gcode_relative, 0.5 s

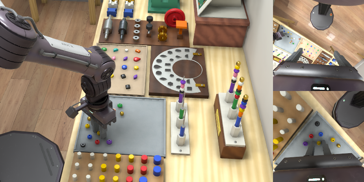R 320 -440 16, 0 0 -100, -34 94 0, 25. L 304 -52 413, 0 0 -100, 0 100 0, 110. Base. Camera 85 -1170 922, 32 65 -69, 90 -43 2

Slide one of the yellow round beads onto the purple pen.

T1 G91 G1 X-0.8 Y0.2 Z-1.4 A0.0 B0.0 C0.0 S10.1
